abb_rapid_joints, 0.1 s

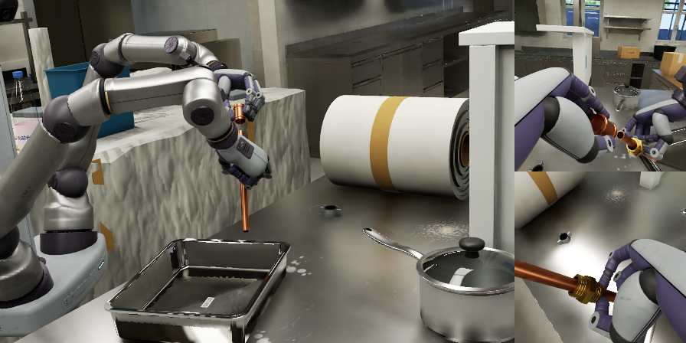R joints -8 37 53 9 73 21, 594 -155 1071, -35 60 -72, 91 4 -41, 0, tips 17 38 113, 24 63 115, 6 32 79, -11 28 70. L joints -30 25 77 13 24 11, 587 -49 1199, 10 -70 -71, -94 16 -30, 22, tips 16 -30 137, 24 -69 138, 6 -67 138, -13 -63 134. Camera 837 -1513 1472, -15 95 -27, 99 13 -9
T_ROB_R: MoveAbsJ [-8.0,37.3,52.6,9.0,73.0,21.0], vmax, fine, tool0;
T_ROB_R: g_MoveTo 0.0;
T_ROB_R: Set_thumb [16.7,37.6,113.4];
T_ROB_R: Set_index [24.1,62.6,114.9];
T_ROB_R: Set_middle [5.5,32.3,78.9];
T_ROB_R: Set_ring [-11.0,27.9,70.3];
T_ROB_L: MoveAbsJ [-30.2,25.4,77.2,12.7,23.9,11.4], vmax, fine, tool0;
T_ROB_L: g_MoveTo 21.7;
T_ROB_L: Set_thumb [16.3,-29.9,136.7];
T_ROB_L: Set_index [24.0,-68.9,137.9];
T_ROB_L: Set_middle [5.5,-67.3,137.7];
T_ROB_L: Set_ring [-12.8,-62.7,134.0];

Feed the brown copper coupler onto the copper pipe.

T_ROB_R: Set_thumb [17.1,41.5,110.2];
T_ROB_R: Set_index [24.1,55.6,110.7];
T_ROB_R: Set_ring [-10.9,27.9,70.2];
T_ROB_L: MoveAbsJ [-30.8,26.6,77.8,15.8,22.0,8.6], vmax, fine, tool0;
T_ROB_L: g_MoveTo 7.1;
T_ROB_L: Set_thumb [17.4,-41.1,133.9];
T_ROB_L: Set_index [23.1,-62.0,135.8];
T_ROB_L: Set_middle [5.5,-63.3,136.0];
T_ROB_L: Set_ring [-12.9,-62.7,134.0];
